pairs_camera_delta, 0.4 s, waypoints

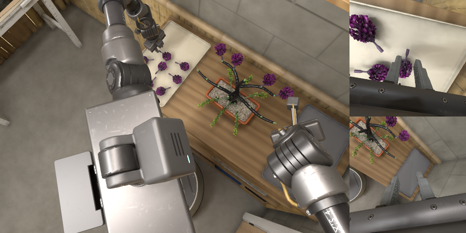R 336 32 697, 41 -15 90, 84 -32 -44, 36. L -84 -364 1327, 15 14 98, 62 -79 2, 27. Base. Camera 1983, -4 -28 -96

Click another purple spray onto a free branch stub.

R: position x=+0 y=+0 z=+0 rotation rx=+0.1 ry=-0.1 rz=+0.0 | L: position x=+5 y=+7 z=+35 rotation rx=+0.2 ry=-0.8 rz=-1.3 | base forward=+0 left=+0 turn_left=+0.0
